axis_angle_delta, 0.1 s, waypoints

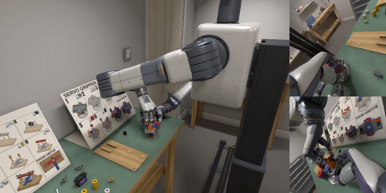R 366 -36 52, -36 90 -26, 93 37 -1, 47, tips 15 15 124, 24 78 125, 6 77 125, -10 43 56, -22 42 51. L 381 15 77, 0 0 -100, 87 -50 0, 14, tips 24 -32 124, 24 -64 126, 5 -57 124, -10 -43 56, -22 -42 51. Base. Camera -71 757 596, 48 -78 -39, -86 -52 -1

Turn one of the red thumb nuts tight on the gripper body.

right position: 0.0 -0.1 -0.1; rotation: 0.19 -0.72 0.66 1.0; gripper: 3.2; thumb: -0.1 1.3 -0.2; index: 0.0 -0.6 0.0; middle: 0.0 -0.5 -0.1; ring: 0.0 -0.1 0.0; little: 0.0 -0.1 0.0
left position: 0.0 0.0 0.0; rotation: 0.67 -0.56 -0.49 0.1; gripper: 3.0; thumb: -0.5 0.8 0.0; index: 0.0 -0.7 0.0; middle: 0.0 -1.3 0.1; ring: 0.0 0.2 0.3; little: 0.0 0.1 0.2
base: 0.0 0.0 0.0
